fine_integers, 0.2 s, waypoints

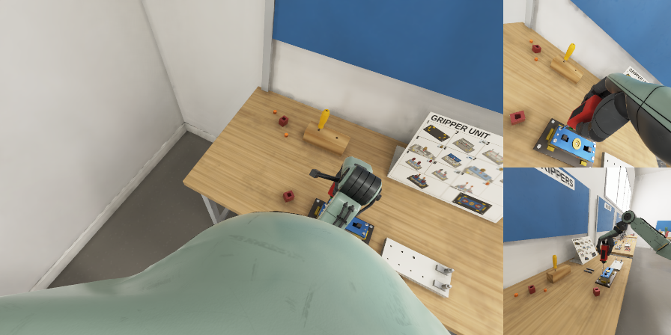R 504 -176 235, 0 -1 -100, 95 -32 1, 35, tips 20 27 149, 30 81 150, 8 81 150, -13 51 67. Base. Camera 95 16 942, 49 12 -86, 24 -97 0
50420,-17638,23458,25476,18274,1,3546,1957,2664,14861,3021,8114,15016,763,8126,14961,-1336,5144,6722,0,0,0

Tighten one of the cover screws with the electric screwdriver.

50386,-17584,23512,25471,18277,0,2049,2370,6508,13553,2793,6029,14338,703,6357,14272,-1331,5059,6776,-12,1,2
